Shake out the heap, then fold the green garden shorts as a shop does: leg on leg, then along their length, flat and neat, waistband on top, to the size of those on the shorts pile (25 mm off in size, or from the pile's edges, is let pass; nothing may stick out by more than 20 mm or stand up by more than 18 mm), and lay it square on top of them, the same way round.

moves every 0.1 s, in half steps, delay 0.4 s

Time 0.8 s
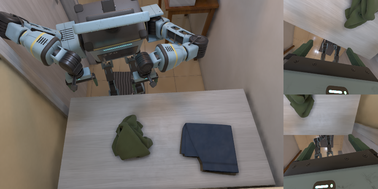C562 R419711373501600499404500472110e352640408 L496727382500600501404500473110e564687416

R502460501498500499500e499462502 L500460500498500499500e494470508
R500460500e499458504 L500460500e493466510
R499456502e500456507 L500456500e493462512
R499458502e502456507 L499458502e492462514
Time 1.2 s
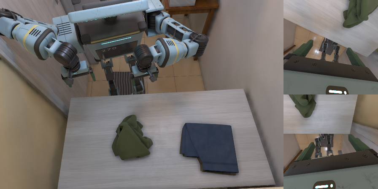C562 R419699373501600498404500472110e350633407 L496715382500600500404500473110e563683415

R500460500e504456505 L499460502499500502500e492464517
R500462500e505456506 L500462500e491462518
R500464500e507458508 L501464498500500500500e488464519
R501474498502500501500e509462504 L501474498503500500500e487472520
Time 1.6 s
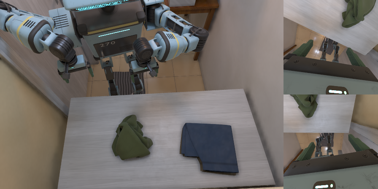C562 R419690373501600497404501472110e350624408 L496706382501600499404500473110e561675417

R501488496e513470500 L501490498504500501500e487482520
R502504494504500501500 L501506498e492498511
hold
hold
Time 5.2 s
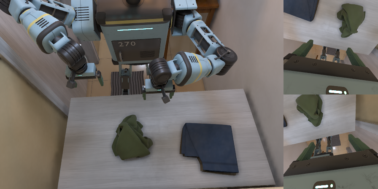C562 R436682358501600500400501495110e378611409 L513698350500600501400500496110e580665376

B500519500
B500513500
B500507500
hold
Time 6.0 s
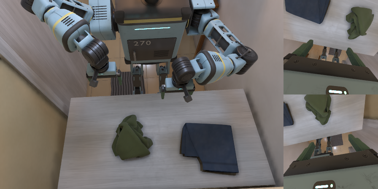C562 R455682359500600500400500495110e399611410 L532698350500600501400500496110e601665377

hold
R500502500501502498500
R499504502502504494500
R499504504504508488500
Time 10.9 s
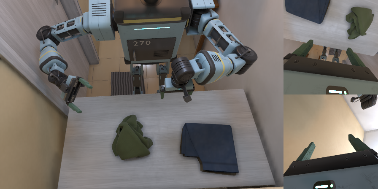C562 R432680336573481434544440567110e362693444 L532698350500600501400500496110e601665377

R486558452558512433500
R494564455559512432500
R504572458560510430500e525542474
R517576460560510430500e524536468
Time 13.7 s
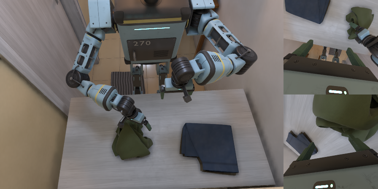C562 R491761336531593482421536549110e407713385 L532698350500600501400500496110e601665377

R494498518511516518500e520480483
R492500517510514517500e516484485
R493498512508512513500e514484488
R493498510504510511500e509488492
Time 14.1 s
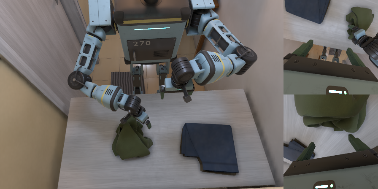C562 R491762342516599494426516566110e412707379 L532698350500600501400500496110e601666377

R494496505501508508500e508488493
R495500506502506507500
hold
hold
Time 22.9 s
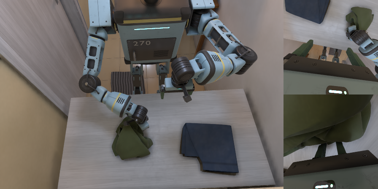C562 R489787343500600500446500584030e424714379 L532698350500600501400500496110e601665377

hold
hold
hold
R500504500500500500493
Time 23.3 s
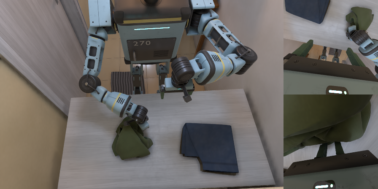C562 R489787343500600500446500584025e424714379 L532698350500600501400500496110e601665377

hold
R501504498500500500496
hold
hold
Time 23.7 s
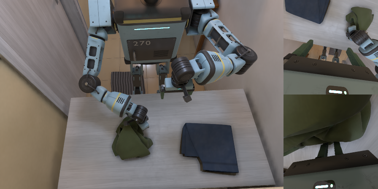C562 R489787343500600500446500584013e424714379 L532698350500600501400500496110e601665377

hold
hold
hold
R500504500
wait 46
R500504500500500500494
R500504500500500500494
R500504500500500500495
R500504500500500500495
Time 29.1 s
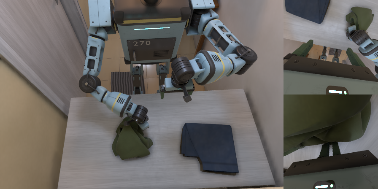C562 R489787343500600500446500584011e424714379 L532698350500600501400500496110e601665377

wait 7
R498482499
R498460499
R500448497
R500448500e488474489
R500448500e488472489
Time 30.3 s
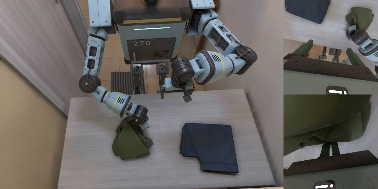C562 R489787343500600500446500584009e424714379 L532698350500600501400500496110e601665377

R499452502e490476493
R500470500
R500490500
hold
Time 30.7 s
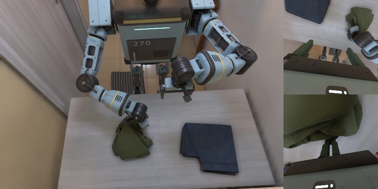C562 R489777342500600500446500584009e421710377 L532698350500600501400500496110e601665377

hold
hold
hold
hold
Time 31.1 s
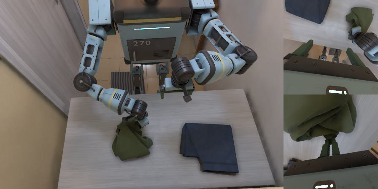C562 R489771343500600500446500584009e420706376 L532698350500600501400500496110e601665377

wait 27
R497472498497488500500
R491446496497474500500
R488436493496468502500
R489440494496468502500
R489438494496468502500
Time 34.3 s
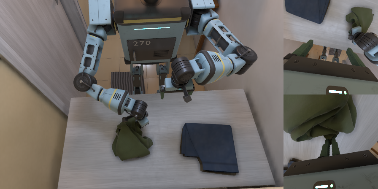C562 R489771343500600500446500584009e420706376 L532698350500600501400500496110e601665377

R489436494496470502500
R489436494496470502500e487458490
R489438494496468502500
R489438494496468505500
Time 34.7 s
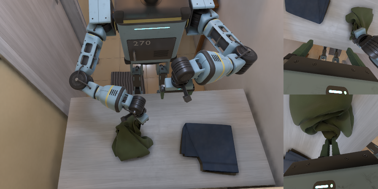C562 R487758341499600497429502571009e417700374 L532698350500600501400500496110e601665377

R490438493496470505500
R490438493496470502500
R489438494496470502500
R489436494496468502500
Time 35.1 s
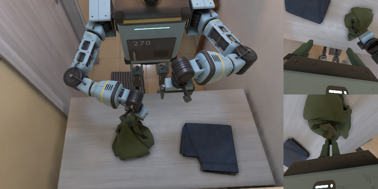C562 R484744340499600493414503551008e413692373 L532698350500600501400500496110e601665377

R489436494496468502500
R490438493496470502500
R490438493495470504500e491460498
R488438493494470508500e496456499
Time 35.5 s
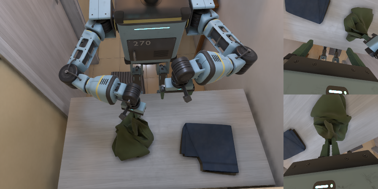C562 R482731339499599490405502530008e411684372 L532698350500600501400500496110e601665377

R486436492493470510500
R487434490492472511500
R486438489492472514500e499448502
R487436490493472512500e496436505
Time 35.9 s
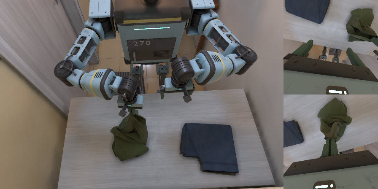C562 R480717337500599487400501506003e409677372 L532698350500600501400500496110e601665377

R486434492492472511500e497442508
R484434491492472511500e494442511
R486434489490472513500e496442512
R487436490492470514500e498446513
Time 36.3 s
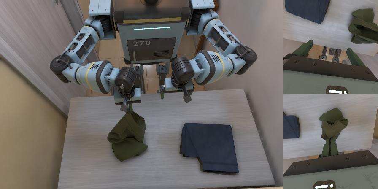C562 R477703335496598481402492484003e409667372 L532698350500600501400500496110e601665377

R487434490492470514500e497444518
R487434490492472511500e496450519
R487434490492472511500e498460516
R487436490492472511500
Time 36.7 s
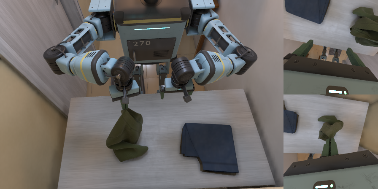C562 R474689333492596473408483464003e408654374 L532698350500600501400500496110e601666377

R487436490492472511500e497462518
R488434489490472513500e497454523
R487432490490470513500e500460520
R489434492492470511500e498472516
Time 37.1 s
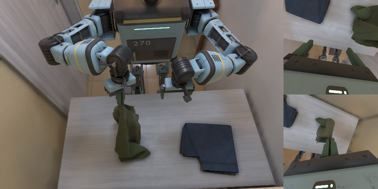C562 R471674331490593465420472447003e407643378 L532698350500600501400500496110e601665377

R487438490493472512500e502478511
R488432489490472513500e498476516
R490432490490472513500
R489434492492472511500
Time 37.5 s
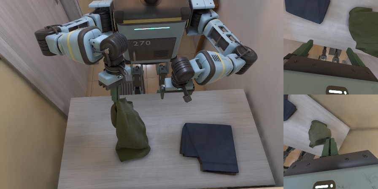C562 R468660329490590457437461433003e407635382 L532698350500600501400500496110e601665377

R489434492492470511500
R487434490490470513500
R489434492490472513500
R492434491490472513500
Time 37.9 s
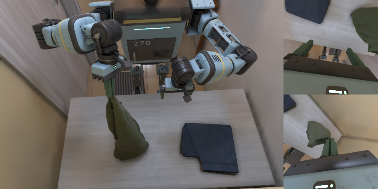C562 R466646327492586450456452424003e407630385 L532698350500600501400500496110e601665377

R492434491490472513500
R489434492492472511500e506476515
R489440492493474512500e506478515
R494462495494482508500e507486508
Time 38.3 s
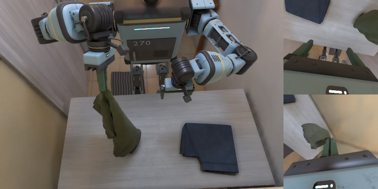C562 R463632325496583444478445420003e407626387 L532698350500600501400500496110e601665377

hold
R500496500
hold
hold
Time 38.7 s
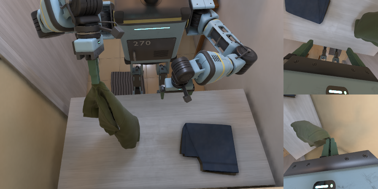C562 R461618323501579439501439421003e409621390 L532698350500600501400500496110e601665377

hold
hold
hold
R499498502
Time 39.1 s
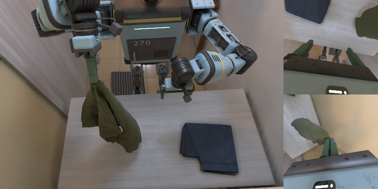C562 R461617323502579438504438421003e409621390 L532698350500600501400500496110e601665377

hold
hold
hold
hold
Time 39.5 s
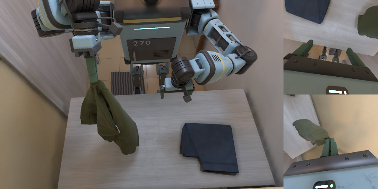C562 R461616323502579438504438422003e409621390 L532698350500600501400500496110e601665377

hold
hold
hold
hold
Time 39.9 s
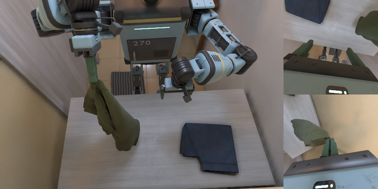C562 R460616323502579438504438422003e409621390 L532698350500600501400500496110e601665377

hold
hold
hold
hold
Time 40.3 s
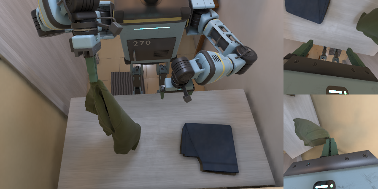C562 R460616323502579438504438421003e409621390 L532698350500600501400500496110e601665377

hold
hold
hold
hold
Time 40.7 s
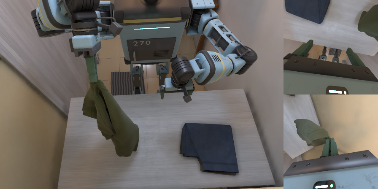C562 R460616323502579438504438421003e409621390 L532698350500600501400500496110e601665377

hold
hold
hold
hold
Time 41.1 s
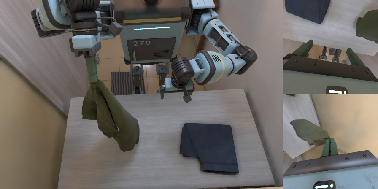C562 R460616323502579438504438421003e409621390 L532698350500600501400500496110e601665377

hold
hold
hold
hold
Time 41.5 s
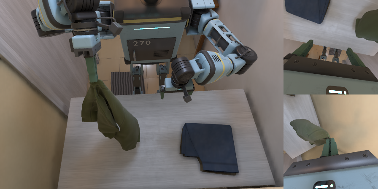C562 R460616323502579438504438421003e409621390 L532698350500600501400500496110e601665377

hold
hold
hold
hold
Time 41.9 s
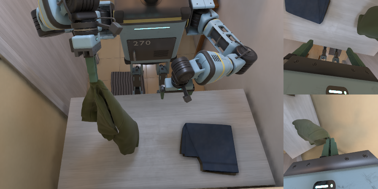C562 R460616323502579438504438421003e409621390 L532698350500600501400500496110e601665377

hold
hold
hold
hold
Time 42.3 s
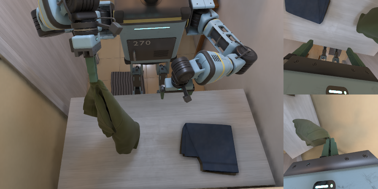C562 R460616323502579438504438421003e409621390 L532698350500600501400500496110e601665377

hold
hold
hold
hold
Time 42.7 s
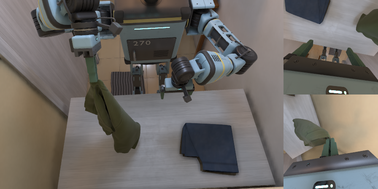C562 R460616323502579438504438421003e409621390 L532698350500600501400500496110e601665377

hold
hold
hold
hold
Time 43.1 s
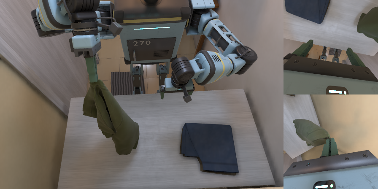C562 R460616323502579438504438421003e409621390 L532698350500600501400500496110e601665377

hold
hold
hold
hold
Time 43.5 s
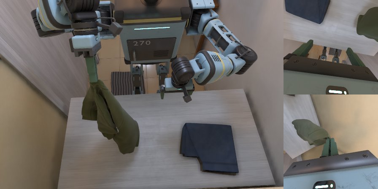C562 R460616323502579438504438421003e409621390 L532698350500600501400500496110e601665377

hold
hold
hold
hold
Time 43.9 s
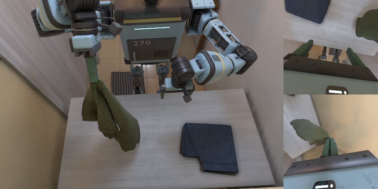C562 R460616323502579438504438421003e409621390 L532698350500600501400500496110e601665377

hold
hold
hold
hold
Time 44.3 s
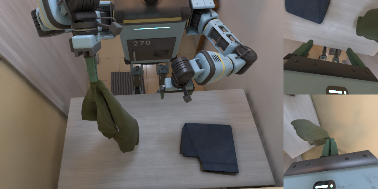C562 R460616323502579438504438421003e409621390 L532698350500600501400500496110e601665377

hold
hold
hold
hold
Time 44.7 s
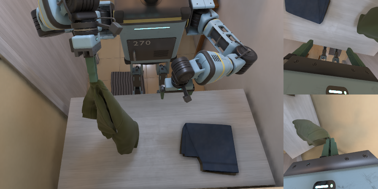C562 R460616323502579438504438421003e409621390 L532698350500600501400500496110e601665377

hold
hold
hold
hold
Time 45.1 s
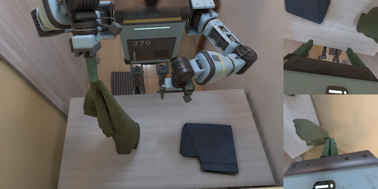C562 R460616323502579438504438421003e409621390 L532698350500600501400500496110e601665377

hold
hold
hold
hold
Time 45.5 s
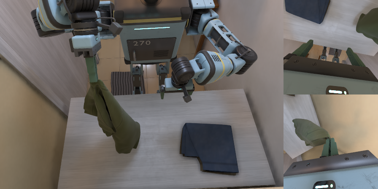C562 R460616323502579438504438421003e409621390 L532698350500600501400500496110e601665377

hold
hold
hold
hold
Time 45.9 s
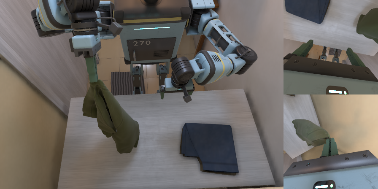C562 R460616323502579438504438421003e409621390 L532698350500600501400500496110e601665377

hold
hold
hold
hold
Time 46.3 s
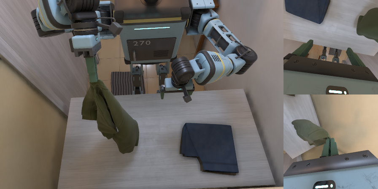C562 R460616323502579438504438421003e409621390 L532698350500600501400500496110e601665377

hold
hold
hold
hold
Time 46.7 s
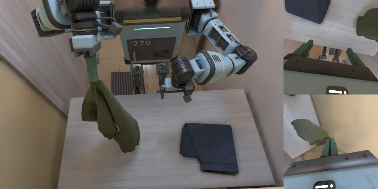C562 R460616323502579438504438421003e409621390 L532698350500600501400500496110e601665377

hold
hold
hold
hold
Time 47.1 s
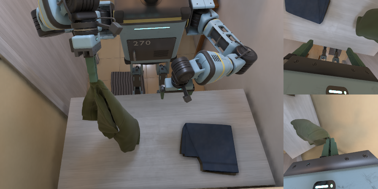C562 R460616323502579438504438421003e409621390 L532698350500600501400500496110e601665377

hold
hold
hold
hold
